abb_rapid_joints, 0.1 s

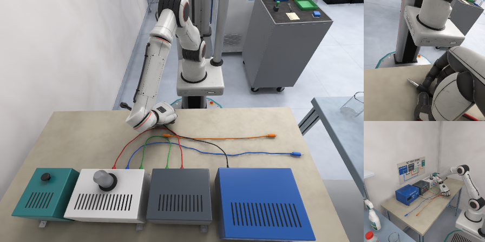R joints 19 31 94 -40 116 164, 440 -182 847, -16 -21 -96, -80 60 1, 2, tips 24 49 154, 26 82 156, 9 62 97, -14 57 87, -30 57 78. Torso joints 427. Base. Camera 955 -3 1564, -58 -7 -81, -3 100 -6
MoveAbsJ [19.4,31.2,94.4,-39.9,115.7,164.2], vmax, fine, tool0;
g_MoveTo 2.3;
Set_thumb [24.4,48.8,153.5];
Set_index [25.9,82.3,156.0];
Set_middle [9.3,62.3,97.0];
Set_ring [-13.6,56.8,86.5];
Set_little [-30.4,57.1,78.2];
Set_torso [426.8];
Set_base [0.0,0.0,0.0];

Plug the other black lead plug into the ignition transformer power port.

MoveAbsJ [16.2,34.4,92.1,-46.5,119.8,169.5], vmax, fine, tool0;
g_MoveTo 0.5;
Set_thumb [24.6,50.1,153.6];
Set_index [26.0,81.2,155.8];
Set_middle [9.3,62.4,94.8];
Set_ring [-13.7,57.3,85.3];
Set_little [-30.1,57.8,77.0];
Set_base [0.0,0.1,0.0];
